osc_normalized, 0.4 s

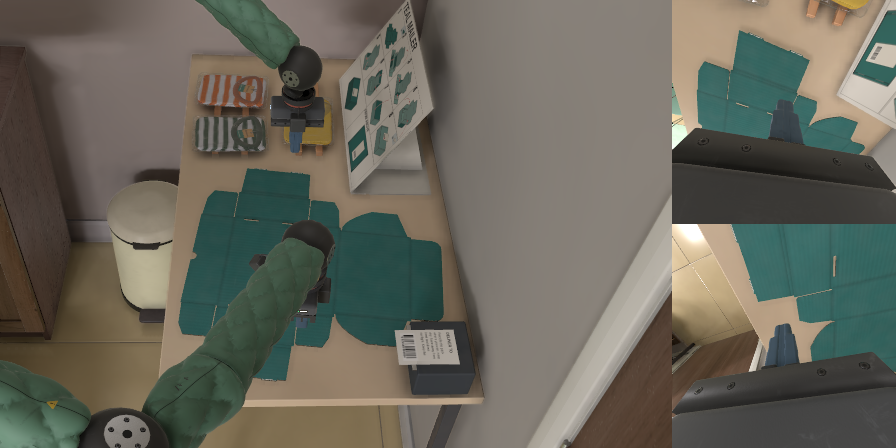R 834 -62 908, 0 0 -100, 19 98 0, 0. L 870 387 923, -1 0 -100, 100 -8 -1, 0. Camera 679 -881 2097, 16 65 -74, 99 -14 8

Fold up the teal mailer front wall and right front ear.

[0.004, 0.047, -0.440, 0.000, 0.000, -0.013, 1.00, 0.285, -0.084, -0.490, -0.001, 0.001, -0.166, 1.00]
